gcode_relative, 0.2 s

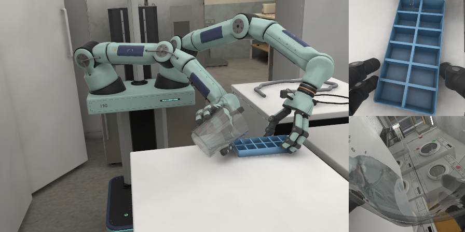R 762 201 91, 91 -41 -1, -20 -47 86, 102, tips 0 -63 176, 15 62 178, -15 60 178. L 727 433 30, 16 -55 -82, -98 -20 -6, 91, tips 0 61 177, 15 -51 178, -15 -55 178. Camera 1741 -42 516, -94 11 -34, 14 99 -5

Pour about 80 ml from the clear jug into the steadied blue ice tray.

T1 G91 G1 X0.2 Y0.0 Z1.7 A-0.8 B-0.2 C0.0 S86.8
T2 G91 G1 X0.0 Y0.0 Z0.0 A0.0 B0.0 C0.0 S87.7
